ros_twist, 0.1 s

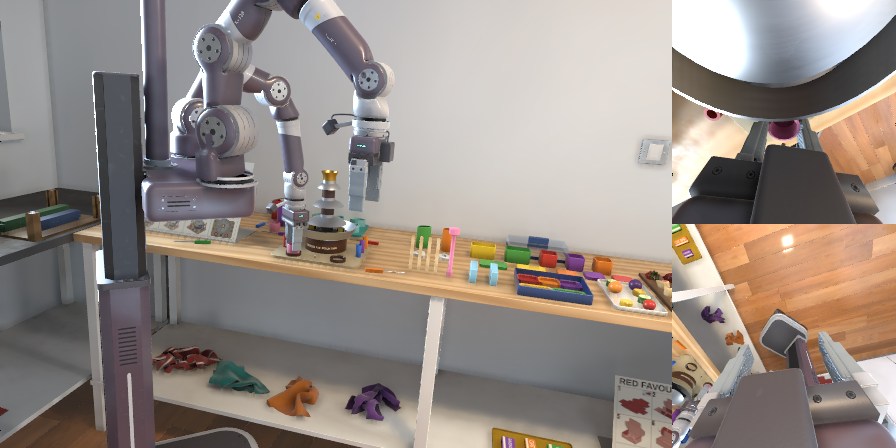R 277 -409 1136, 0 0 -100, -71 -70 0, 94. L 376 224 844, -1 -1 -100, 7 -100 1, 41. Base. Camera -193 -1256 1337, 42 87 -25, 90 -42 6

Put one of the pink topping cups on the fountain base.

right_twist: {linear: {x: 0.000, y: 0.000, z: 0.000}, angular: {x: 0.00, y: 0.00, z: 0.00}}
right_gripper: {position: 0.094}
left_twist: {linear: {x: -0.005, y: -0.001, z: -0.014}, angular: {x: 0.00, y: 0.00, z: 0.00}}
left_gripper: {position: 0.037}
cmd_vel: {linear: {x: 0.000, y: 0.000}, angular: {z: 0.00}}
